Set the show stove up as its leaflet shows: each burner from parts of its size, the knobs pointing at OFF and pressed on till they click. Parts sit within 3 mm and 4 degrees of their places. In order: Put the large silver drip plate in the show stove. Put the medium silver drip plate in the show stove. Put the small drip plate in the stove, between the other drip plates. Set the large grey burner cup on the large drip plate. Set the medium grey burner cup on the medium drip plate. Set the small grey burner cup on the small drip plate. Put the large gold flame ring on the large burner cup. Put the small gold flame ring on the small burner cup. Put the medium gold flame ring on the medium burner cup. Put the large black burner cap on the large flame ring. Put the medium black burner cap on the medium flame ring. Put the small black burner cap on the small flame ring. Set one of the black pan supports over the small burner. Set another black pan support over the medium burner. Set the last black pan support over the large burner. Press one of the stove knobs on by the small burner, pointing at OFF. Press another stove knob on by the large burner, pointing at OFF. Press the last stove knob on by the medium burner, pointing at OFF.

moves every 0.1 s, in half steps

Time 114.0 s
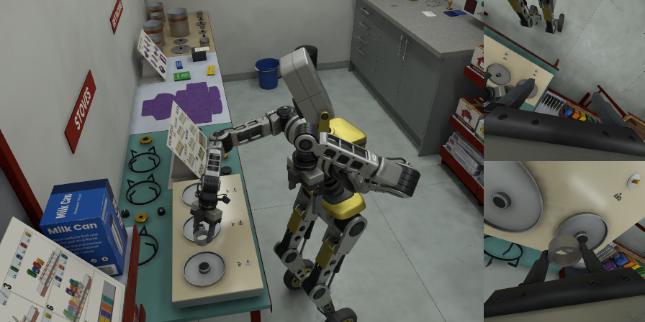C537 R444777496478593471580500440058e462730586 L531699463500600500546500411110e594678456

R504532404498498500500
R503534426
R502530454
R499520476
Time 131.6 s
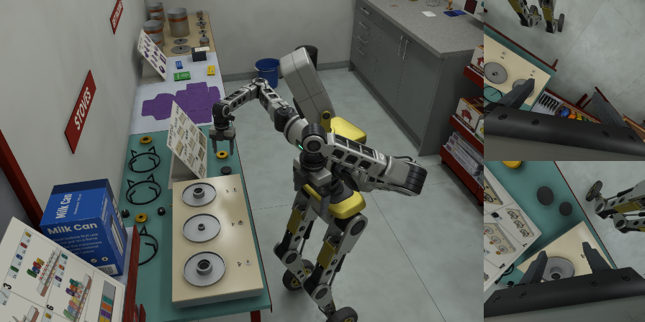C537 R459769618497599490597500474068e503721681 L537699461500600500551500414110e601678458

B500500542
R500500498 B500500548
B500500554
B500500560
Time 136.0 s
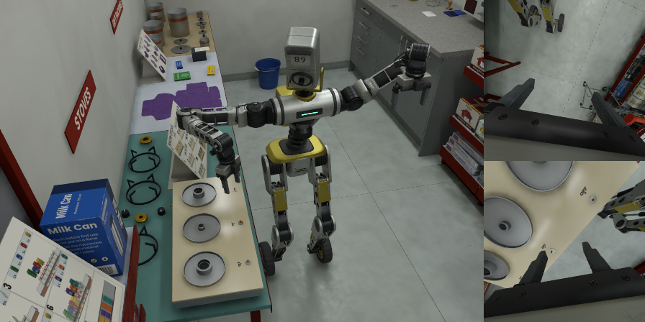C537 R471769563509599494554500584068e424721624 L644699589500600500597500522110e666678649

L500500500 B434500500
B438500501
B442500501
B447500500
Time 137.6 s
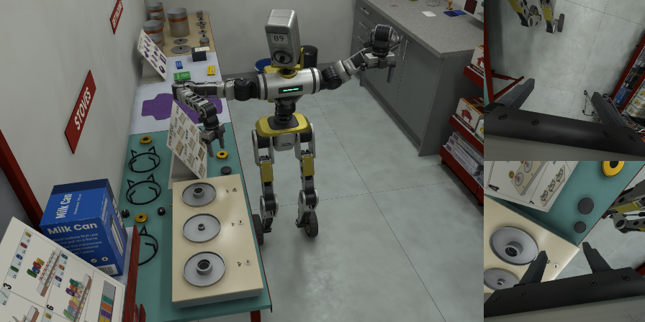C537 R450769624508599493561500579068e409721690 L625699635500600500599500513110e653678692

L497500499 B483501435
B483501429
R499498503 B482501427
B482501427
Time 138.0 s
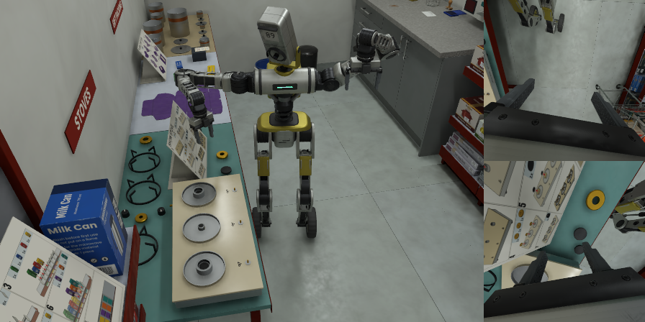C537 R435769652506599492577500564068e409721725 L608699625500600500600500492110e647678675

B482501428
B484501432
B486501440
R500502497 B488501450
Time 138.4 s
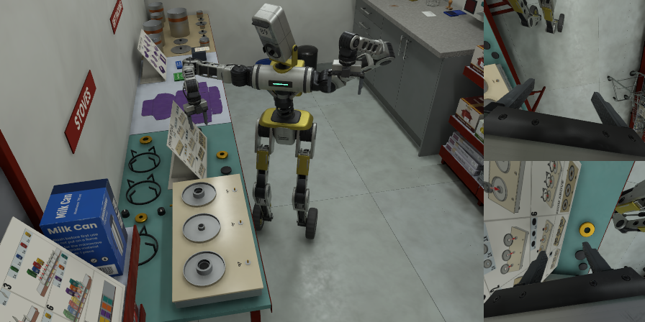C537 R426769679505599491587500549068e415721758 L591699620500600500597500474110e638678661

B490501460
R501500499 B493500472
L501500498 B497500486
R500500497 L501500498
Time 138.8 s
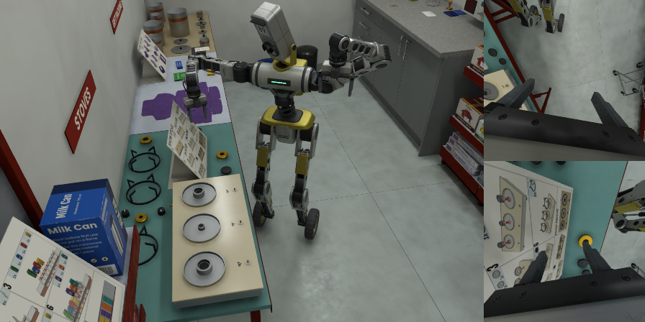C537 R424769695504599490592500539068e420721772 L581699619500600500593500463110e633678655

hold
hold
hold
R500500500
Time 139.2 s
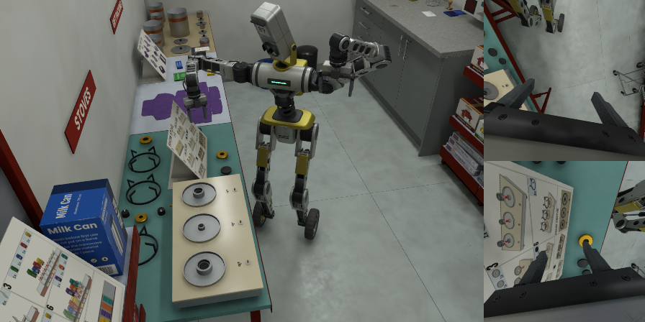C537 R424769694504599490592500539068e420721771 L581699618500600500593500464110e634678655

hold
hold
R499500504500500500494
R491494521
R482488545
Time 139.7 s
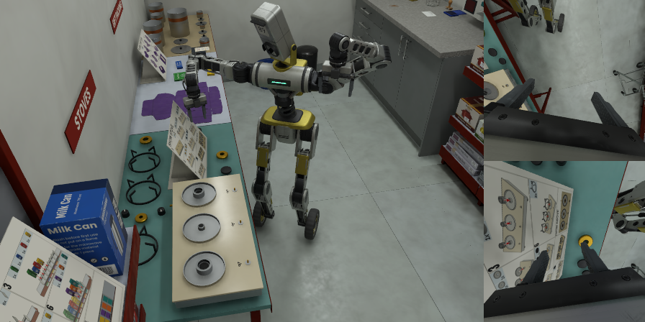C537 R423768696504599490592500539062e421721773 L581699618500600500593500464110e634678655

R475482570498498499500
R473478588498494499500
R475474598498492499500e574510574
R476474601498492499500e577514567
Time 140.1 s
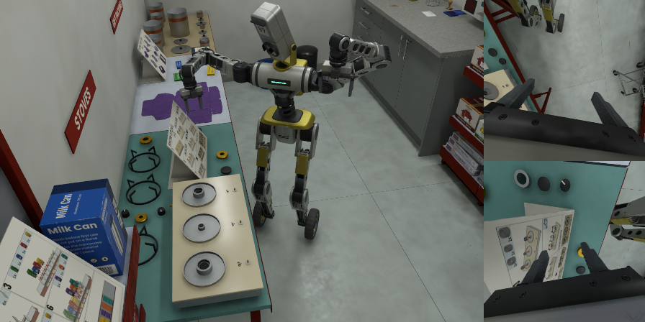C537 R418764714505599489590500543062e434721789 L581699618500600500593500464110e634678655

R468476600498490499500e572512555
R461482597498488499500e562510542
R445496584497488497500e538506523
R429512569497488497500e511506506 Le500500500
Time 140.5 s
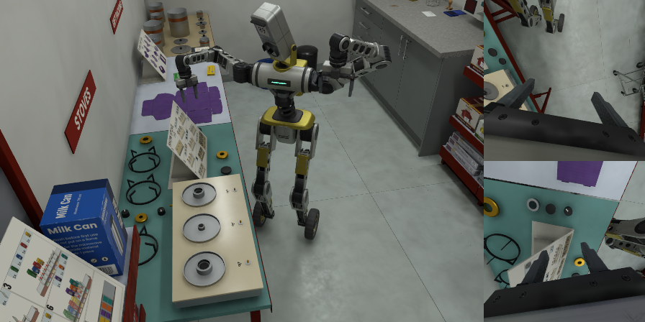C537 R411760733507599487587500549062e447724798 L581699618500600500593500464110e634678655

R417534546498488499500e483504489
R413552528498488499500e467504481
R420568510498490499500e462506474
R430582498500492500500e457510471
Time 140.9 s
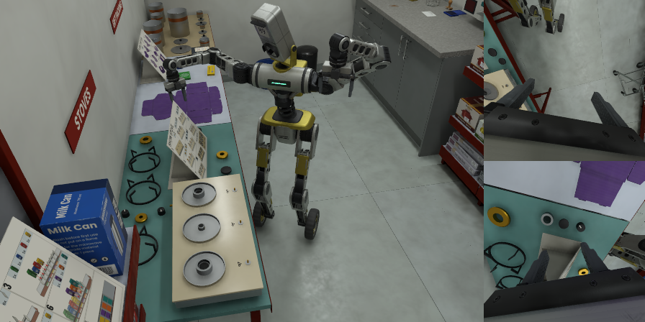C537 R392770742511598485582500557062e442725794 L581699618500600500593500463110e633678655

R445592489499492502500e461508472
R459600487499494502500e467516474
R470602486499496502500e473518476
R480598487
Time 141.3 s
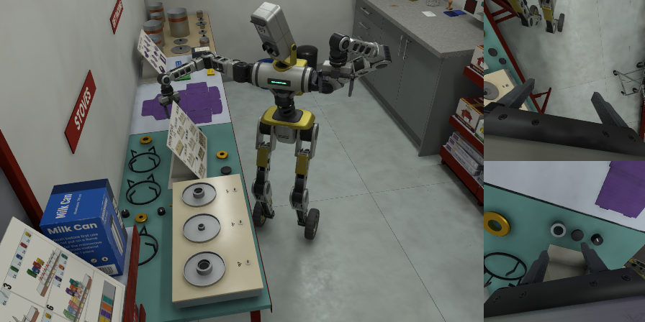C537 R382791740512598484579500561062e435728789 L581699618500600500593500464110e634678655

R488578490502498501500
R494554495
R498530496
R500514497
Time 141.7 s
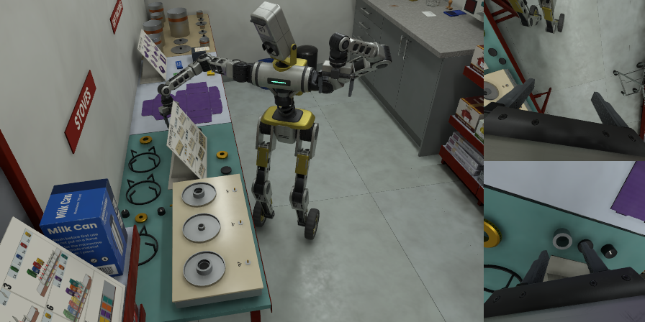C537 R381804739512598485579500562062e432729786 L581699618500600500593500464110e634678655

hold
hold
hold
R498514499
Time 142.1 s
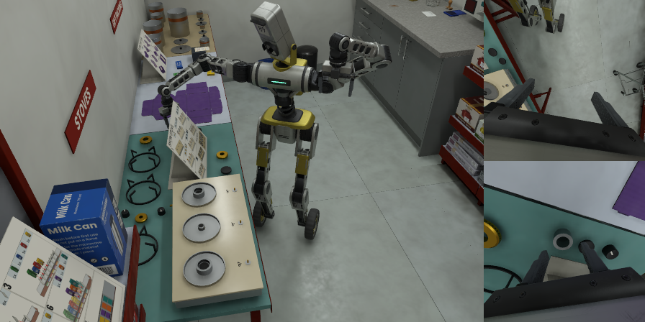C537 R380805739512598485579500562062e431729785 L581699618500600500593500464110e634678655

R497530500
R497540500
R498544499
R498538499
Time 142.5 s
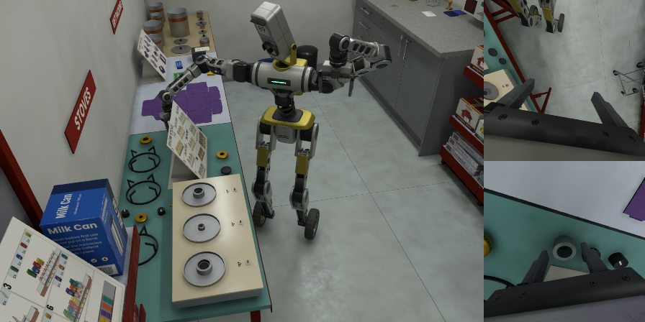C537 R380814739512598485579500562062e429730783 L581699618500600500593500464110e634678655

R500528500
R499516502
hold
R500500500
hold
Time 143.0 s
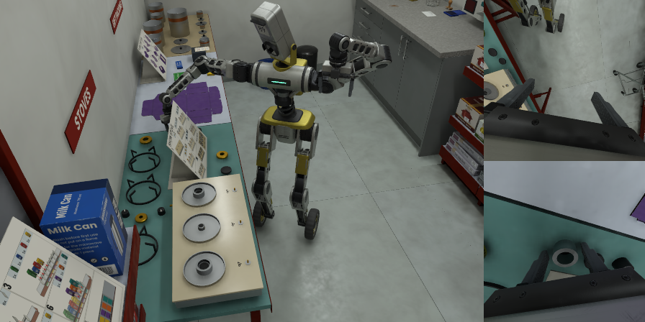C537 R380817739512598485579500562062e428731782 L581699618500600500593500464110e634678655

R500500500500500500460
R500500500500500500460
R500500500500500500460
R500500500500500500490
R500500500500500500490
R500500500500500500490
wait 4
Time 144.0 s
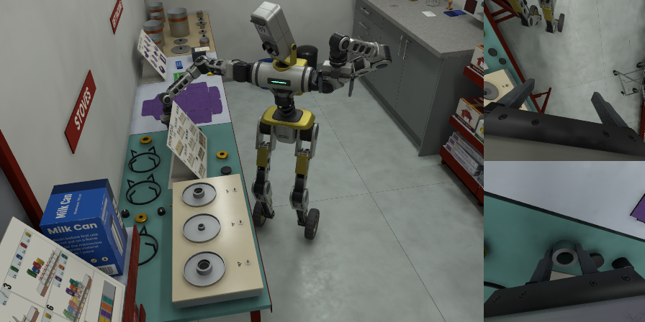C537 R380817739512598485579500562043e428731782 L581699618500600500593500464110e634678655

R500476500e510502510
R503450500
R506426502
R509408505
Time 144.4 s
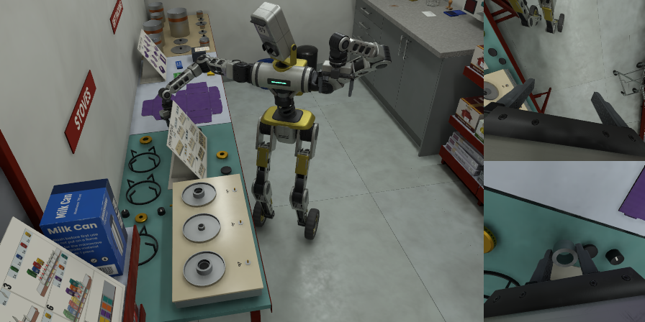C537 R380807739511598485579500562043e431730785 L581699618500600500593500464110e634678655

R514400508500502500500
R520398511498504499500e532492528
R527400511498504499500
R532402511500504497500
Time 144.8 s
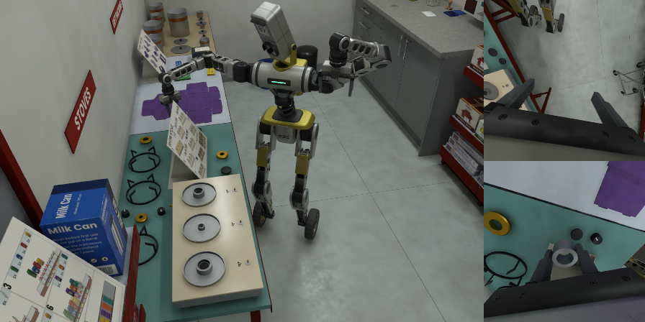C537 R384787741511598484580501560043e438727791 L581699618500600500593500463110e634678655

R546408506501506498500
R558416498501508498500
R571430485498510499500e532496521
R581446470498510499500e531500519
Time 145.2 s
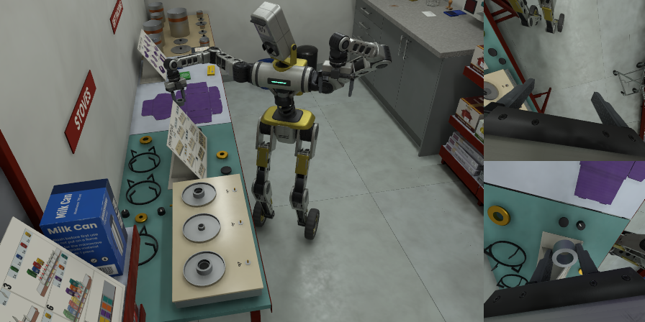C537 R396766741510598484584501555043e445724796 L581699618500600500593500464110e634678655

R583464451500510497500e517504511
R578482434500510497500
R565498419500510497500
R553508409498510499500
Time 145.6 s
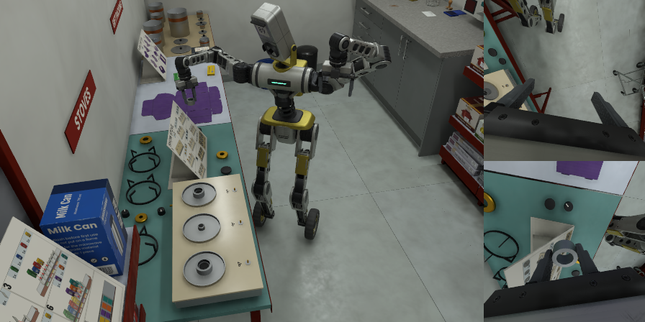C537 R413762728508598484588500548043e445724796 L581699619500600500593500464110e633678655

R539514400498510499500
R528518397498510499500e427494444
R524518396498508499500e423498433
R523516398498508499500e426498426
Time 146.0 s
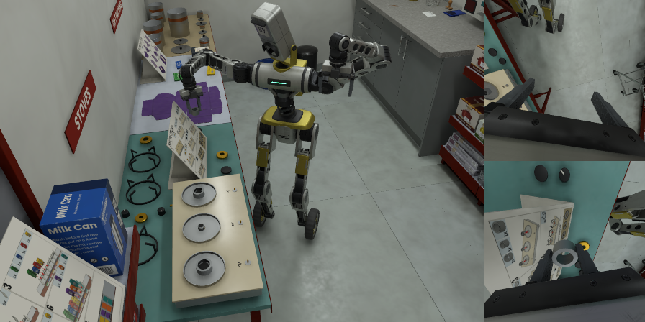C537 R419765706508598483591500542043e430722785 L581699618500600500593500463110e634678655

R523514398498508499500
R524510396498506499500
R528506397500506500500
R532502400499506502500
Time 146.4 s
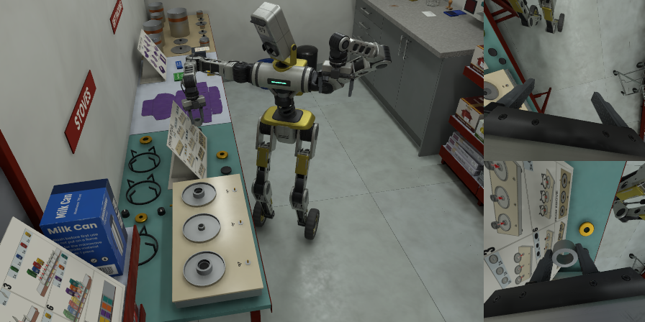C537 R425767683507598483593499537043e416721764 L581699618500600500593500464110e634678655

R533498404499504502500
R533496408
R526496426498502499500
R517496447
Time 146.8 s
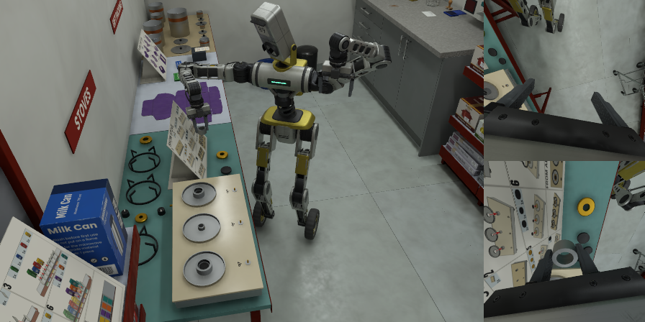C537 R432767664507598483594500535043e409722742 L581699618500600500593500464110e634678655

R510498472
hold
R500500500
hold
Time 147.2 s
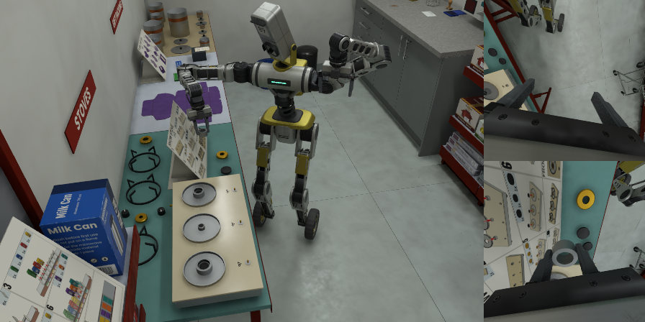C537 R433767660507598482594500534043e409722739 L581699618500600500593500464110e634678655

B501500500
B508500503
B520500508
B534500513
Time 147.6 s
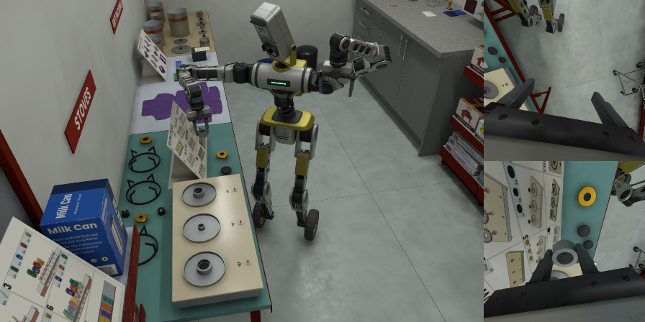C537 R432767656507598482594500535043e407722734 L581699616500600500593500465110e633678652

B546501516
B555501519
B559501521
B559501522
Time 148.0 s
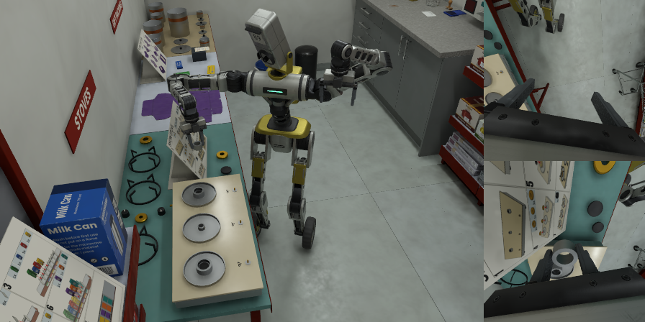C537 R428767628508598483591500541043e399722705 L579699596500600500595500470110e629678636

B556501520
B549501518
B538501514
B525500509
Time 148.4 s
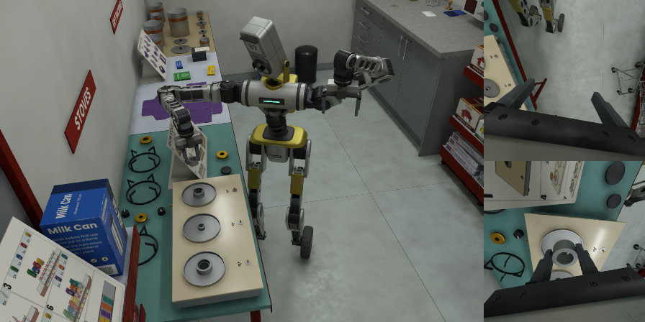C537 R426767601509598483589500546043e393722676 L579699578500600500597500475110e627678621

B511500504
hold
hold
hold
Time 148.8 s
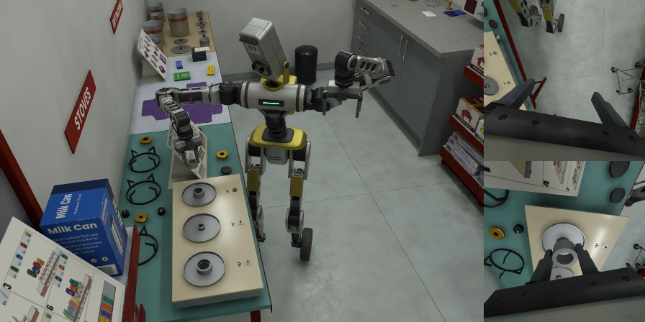C537 R426767598509598483589500546043e392722673 L579699576500600500597500476110e626678619

hold
hold
hold
R505500479
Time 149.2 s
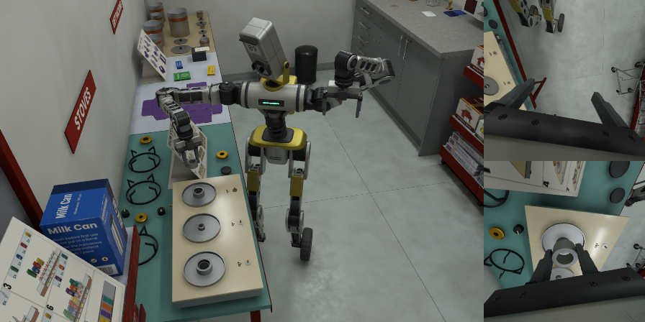C537 R426767599509598483589500546043e392722673 L579699576500600500597500476110e626678619

R508500453
R513498430500506500500
R514498414500510500500
R516498404499512501500
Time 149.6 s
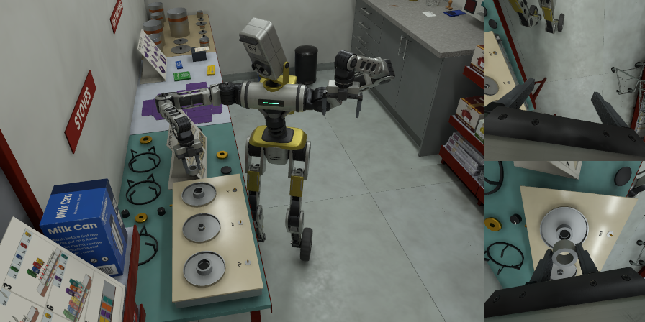C537 R429767584509598483590499543043e394723658 L579699576500600500597500476110e626678619

R517500400499516501500
R517502400499518501500e536498413
R517504400499520501500e543494415
R516506401499520501500e548496420
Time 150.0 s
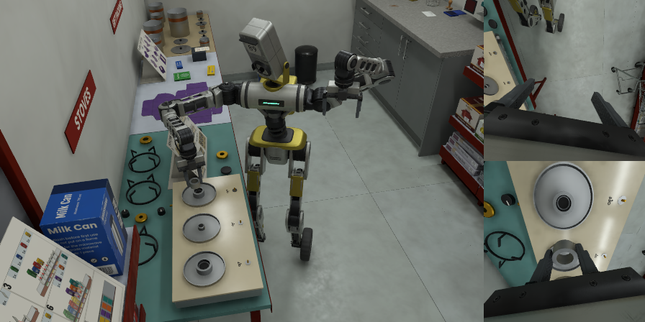C537 R433767562506598483595500531043e403723638 L579699576500600500597500476110e626678619

R516512401499518501500e557502420
R516522404497518500500e561504425
R516534407497516500500
R513546418499514501500
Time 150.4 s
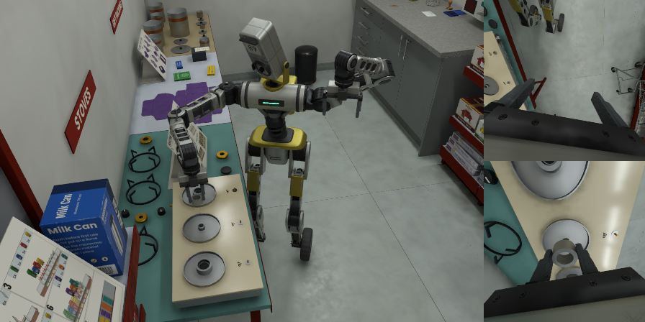C537 R436772542504598482598500519043e416724621 L579699576500600500597500476110e626678619

R513556432499510501500
R506552458
R502542479
R497524491
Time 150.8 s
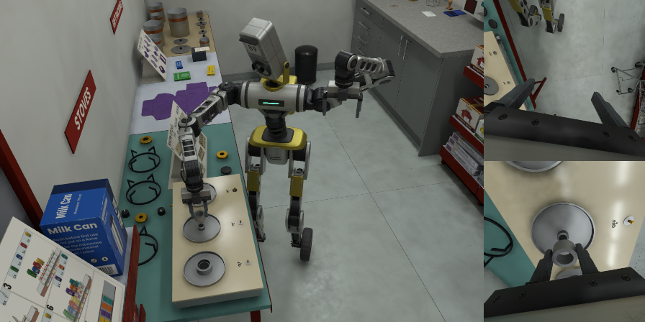C537 R438783531502598481599500514043e427729613 L579699576500600500597500476110e626678619

R500512497
R500504500
hold
hold
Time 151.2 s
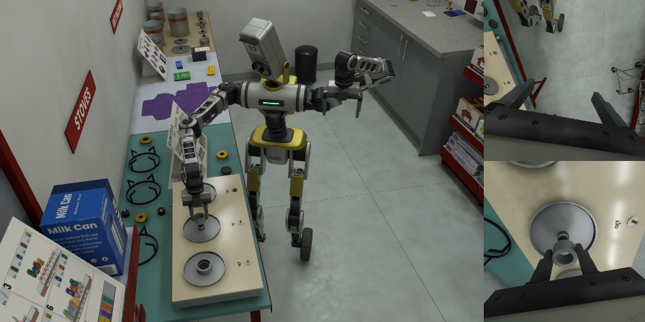C537 R438784531502598481599500514043e427729613 L579699576500600500597500476110e626678619

hold
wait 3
R499514501
R499528501
R499534504
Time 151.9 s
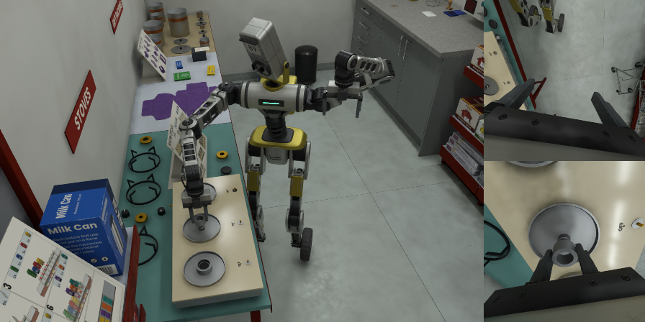C537 R438788531502598481599500514043e428731613 L579699576500600500597500476110e626678619

R500532503
R500528503
R500524500
R500518500
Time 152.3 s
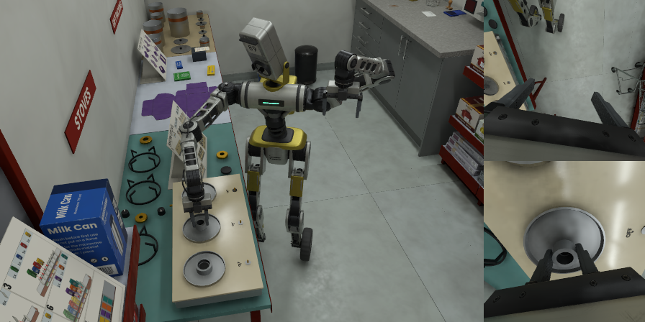C537 R438794532502598481599500514043e428734614 L579699576500600500597500476110e626678619

R500514500
R500508500
hold
hold
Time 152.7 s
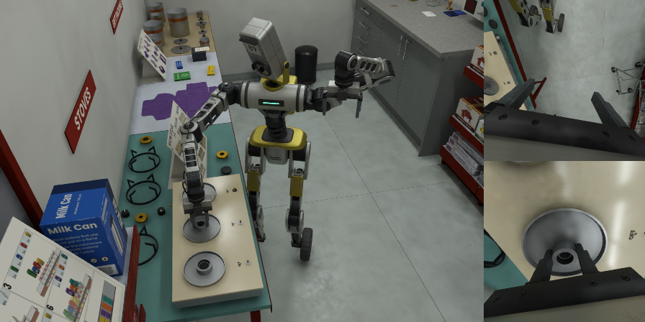C537 R438796532502598481599500514043e428735614 L579699576500600500597500476110e626678619

R500500500500500500517
hold
hold
hold
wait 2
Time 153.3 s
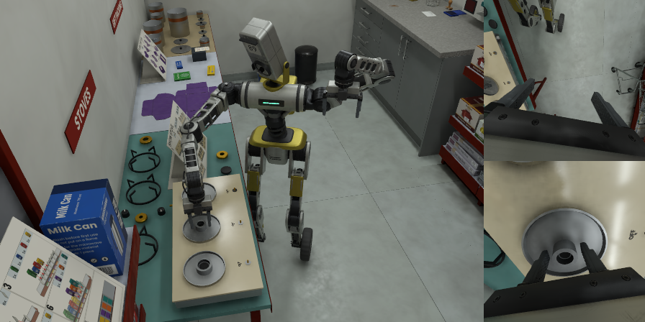C537 R438796532502598481599500514060e428735614 L579699576500600500597500476110e626678619

R497478503500500500530
R490454510e479472507
R467444529
R441450548501502499500
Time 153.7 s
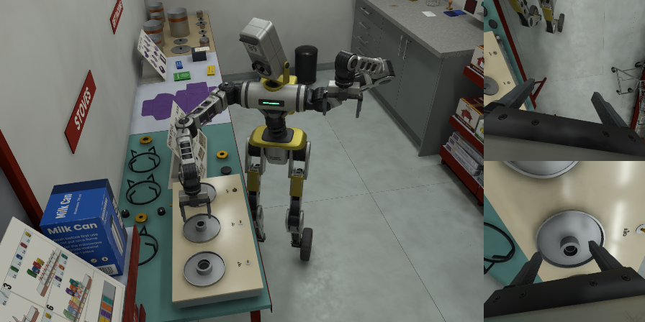C537 R433787536502598481599501514090e423731617 L579699576500600500597500476110e626678619

R425458561501510499500
R421468565499518499500
R418480568497524500500
R417490569500530500500e445492575
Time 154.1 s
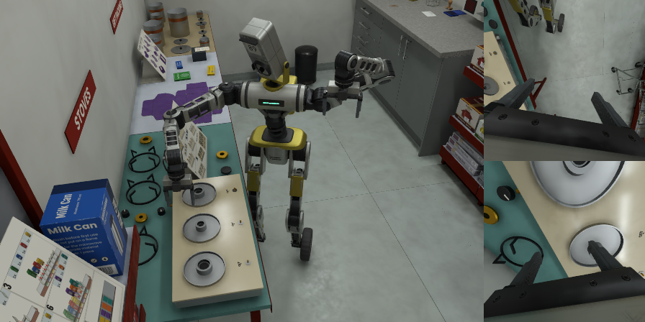C537 R415780551499598479600500499090e407728631 L579699576500600500597500476110e626678619

R415500571500536500500e452490574
R414506569497540500500
R415512568497544500500
R417516569499550501500
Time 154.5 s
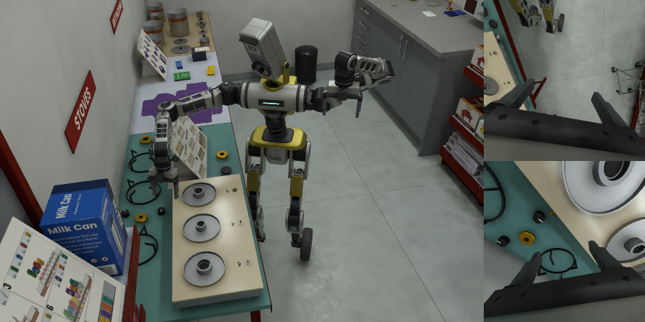C537 R397782566493597479595500467090e398728648 L579699576500600500597500476110e626678619

R418522571499554501500
R417522572497558503500
R418524573497564503500
R421524573497568503500
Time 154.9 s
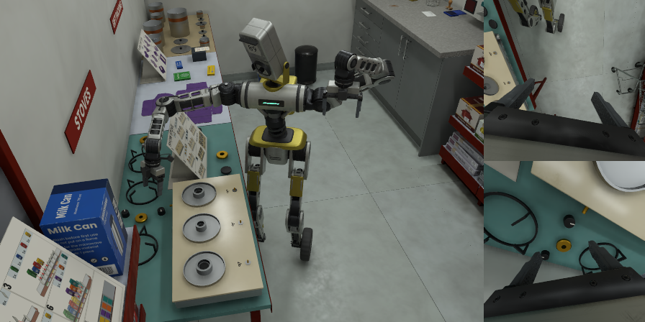C537 R379787582482597483570500428090e394728662 L579699576500600500597500476110e626678619

R428524575497570503500
R433524578497570503500
R439522581499570504500
R443520582500572506500
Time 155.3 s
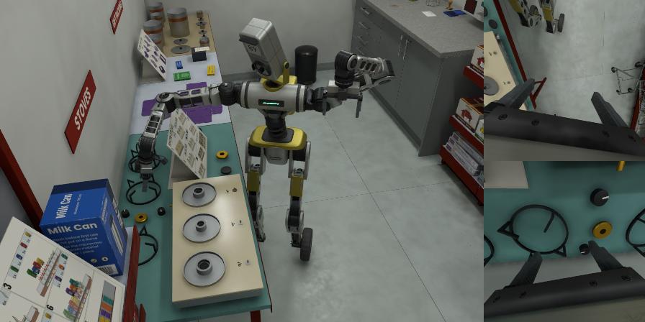C537 R364792599473596493523500403090e393728672 L579699576500600500597500476110e626678619

R450516587500572506500
R456514593500570506500
R463512600501570504500
R467510604501568504500
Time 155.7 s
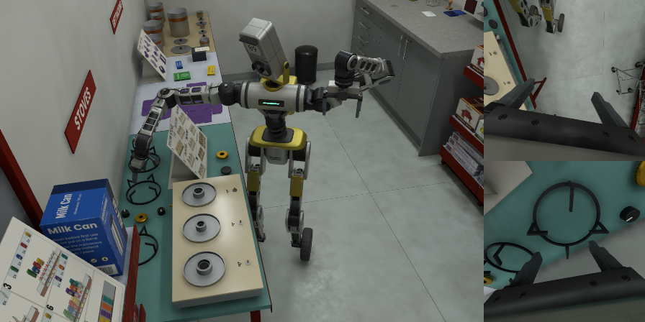C537 R355795620470595510470500405090e393727681 L579699576500600500597500476110e626678619

R472508607501564504500
R478506610503560503500
R484502610503554503500
R488500612501550501500
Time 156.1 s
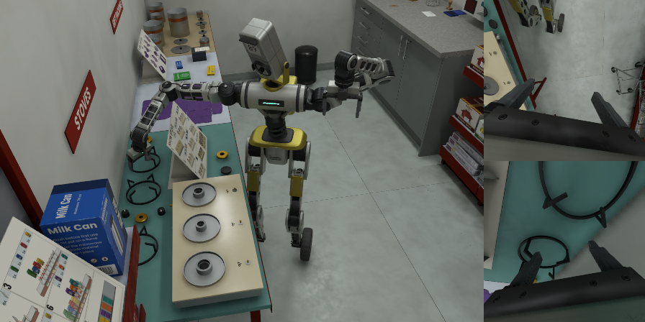C537 R350796644474594523432500427090e394723692 L579699576500600500597500476110e626678619

R491498612501544501500e514480558
R494498612501538501500e517482558
R494500609503534500500e520482553
R494502609503530500500e522478549
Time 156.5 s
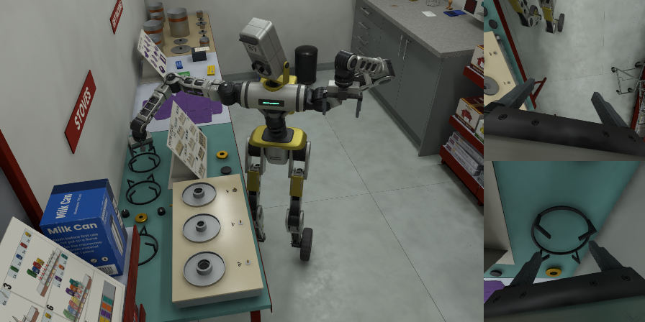C537 R349796669482593531414500449090e398718705 L579699576500600500597500476110e626678619

R492504610503526500500e523482547
R491504609501524501500e525486546
R487508607501520501500
R485512606503516500500
